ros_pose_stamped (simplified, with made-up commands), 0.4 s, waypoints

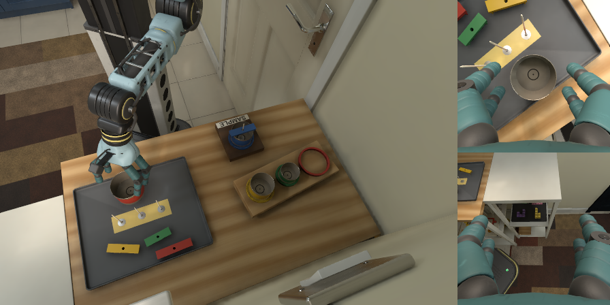R 391 -289 248, 60 48 -65, 59 -81 -5, 112, tips 19 -66 131, 19 66 131, -19 66 131, -19 -66 131. L 374 236 90, 38 -2 -93, -4 -100 1, 82, tips 19 49 131, 19 -49 131, -19 -49 131, -19 50 131. Base. Camera 546 514 734, -45 -7 -89, -27 96 6
right_pose: {position: {x: 0.3911, y: -0.2888, z: 0.2482}, orientation: {x: -0.865, y: -0.273, z: -0.393, w: 0.151}}
right_gripper: {position: 0.1117}
right_thumb: {thumb_x: 0.0186, thumb_y: -0.0659, thumb_z: 0.1312}
right_index: {index_x: 0.0186, index_y: 0.0657, index_z: 0.1312}
right_middle: {middle_x: -0.0186, middle_y: 0.0657, middle_z: 0.1312}
right_ring: {ring_x: -0.0186, ring_y: -0.0657, ring_z: 0.1312}
left_pose: {position: {x: 0.3744, y: 0.2361, z: 0.0899}, orientation: {x: 0.981, y: -0.017, z: 0.193, w: 0.007}}
left_gripper: {position: 0.0824}
left_thumb: {thumb_x: 0.0186, thumb_y: 0.0493, thumb_z: 0.1308}
left_index: {index_x: 0.0186, index_y: -0.0494, index_z: 0.1313}
left_middle: {middle_x: -0.0186, middle_y: -0.0493, middle_z: 0.1310}
left_ring: {ring_x: -0.0186, ring_y: 0.0495, ring_z: 0.1314}
base: {forward: 0.0000, left: 0.0000, turn_left: 0.000}

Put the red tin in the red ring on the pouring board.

right_pose: {position: {x: 0.3912, y: -0.2890, z: 0.2481}, orientation: {x: -0.865, y: -0.273, z: -0.393, w: 0.151}}
left_pose: {position: {x: 0.3739, y: 0.2361, z: 0.0615}, orientation: {x: 0.981, y: -0.018, z: 0.195, w: 0.003}}
left_thumb: {thumb_x: 0.0186, thumb_y: 0.0489, thumb_z: 0.1308}
left_index: {index_x: 0.0186, index_y: -0.0501, index_z: 0.1311}
left_middle: {middle_x: -0.0186, middle_y: -0.0498, middle_z: 0.1308}
left_ring: {ring_x: -0.0186, ring_y: 0.0498, ring_z: 0.1313}
base: {forward: -0.0002, left: 0.0000, turn_left: 0.000}
